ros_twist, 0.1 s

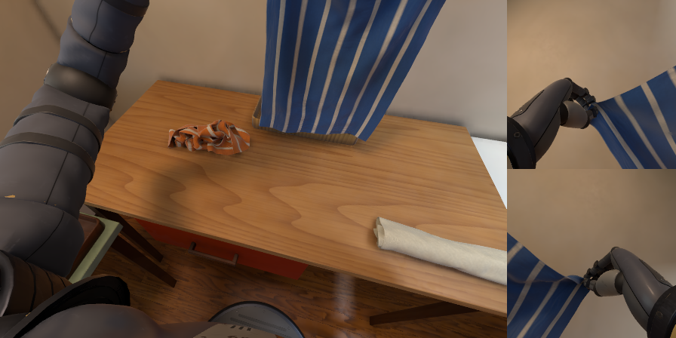R 652 -176 1411, 79 23 -57, 55 15 82, 0, tips 15 40 125, 21 53 126, 4 50 125, -12 48 122, -27 49 109. L 648 115 1411, 79 -20 -58, -56 15 -82, 0, tips 17 -46 121, 23 -59 126, 4 -56 125, -12 -52 122, -28 -53 109. Base. Head 15 52. Camera 123 19 1411, 59 16 -79, 26 -97 0

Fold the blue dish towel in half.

right_twist: {linear: {x: 0.000, y: 0.000, z: 0.000}, angular: {x: 0.00, y: 0.00, z: 0.00}}
right_gripper: {position: 0.000}
right_thumb: {thumb_x: 0.000, thumb_y: 0.000, thumb_z: 0.000}
right_index: {index_x: 0.000, index_y: 0.000, index_z: 0.000}
right_middle: {middle_x: 0.000, middle_y: 0.000, middle_z: 0.000}
right_ring: {ring_x: 0.000, ring_y: 0.000, ring_z: 0.000}
right_little: {little_x: 0.000, little_y: 0.000, little_z: 0.000}
left_twist: {linear: {x: 0.000, y: 0.000, z: 0.000}, angular: {x: 0.00, y: 0.00, z: 0.00}}
left_gripper: {position: 0.000}
left_thumb: {thumb_x: 0.000, thumb_y: 0.000, thumb_z: 0.000}
left_index: {index_x: 0.000, index_y: 0.000, index_z: 0.000}
left_middle: {middle_x: 0.000, middle_y: 0.000, middle_z: 0.000}
left_ring: {ring_x: 0.000, ring_y: 0.000, ring_z: 0.000}
left_little: {little_x: 0.000, little_y: 0.000, little_z: 0.000}
cmd_vel: {linear: {x: 0.000, y: 0.000}, angular: {z: 0.00}}
head: {pan: 0.00, tilt: 0.00}
